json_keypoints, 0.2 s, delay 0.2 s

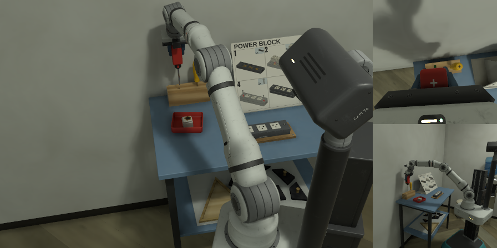R 459 -645 254, 14 -40 -91, -94 -35 1, 42. Base. Camera 37 671 958, 23 -75 -62, -97 -25 -6
{"arm": {"points": [442.4, -598.0, 362.5, 488.1, -634.8, 253.3, 430.1, -656.2, 253.8]}, "base": [0.0, 0.0, 0.000]}

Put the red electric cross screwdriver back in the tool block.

{"arm": {"points": [445.5, -604.4, 362.9, 489.0, -641.5, 254.3, 441.2, -661.6, 254.3]}, "base": [-0.1, 0.0, 0.001]}
